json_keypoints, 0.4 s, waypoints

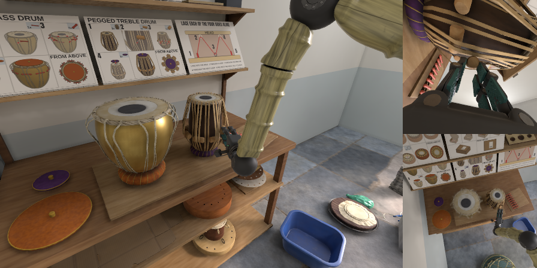R 837 -221 173, 81 -59 0, 0 0 100, 25. Base. Camera 347 424 581, 63 -62 -46, -70 -72 1
{"arm": {"points": [739.9, -150.3, 172.5, 836.6, -221.4, 150.4, 836.5, -221.3, 195.7]}, "base": [0.0, 0.0, 0.000]}

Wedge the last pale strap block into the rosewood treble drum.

{"arm": {"points": [758.4, -178.5, 167.4, 855.3, -249.3, 150.6, 855.2, -249.3, 184.9]}}
